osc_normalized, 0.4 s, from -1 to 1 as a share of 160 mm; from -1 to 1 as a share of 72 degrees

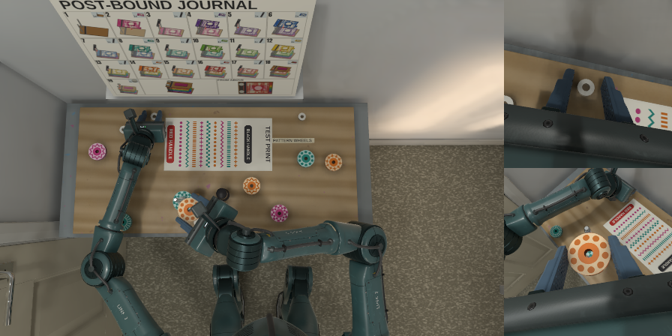R 429 184 331, 38 60 -70, 85 -53 0, 52. L 729 348 48, 72 -1 -69, -1 -100 0, 37. Base. Camera 411 47 1185, 13 -1 -99, -1 -100 1

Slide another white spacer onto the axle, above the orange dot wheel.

[0.098, 0.152, 0.000, 0.000, 0.000, 0.000, 0.22, 0.000, -0.005, -0.085, 0.000, 0.000, 0.000, 0.33, 0.000, 0.000, 0.000]
